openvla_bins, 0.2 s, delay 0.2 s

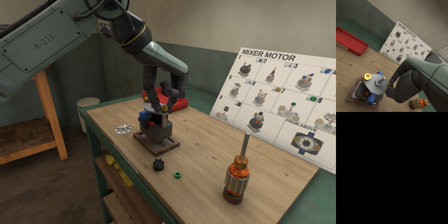R -11 -19 485, -2 90 43, 90 -17 41, 4, tips 20 40 148, 21 73 149, 8 52 84, -13 48 75. Camera 350, 2 -90 -43

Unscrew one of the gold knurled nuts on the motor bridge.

129 128 128 130 75 102 0 128 128 128 128 128 128 128 128 127 128 128 127
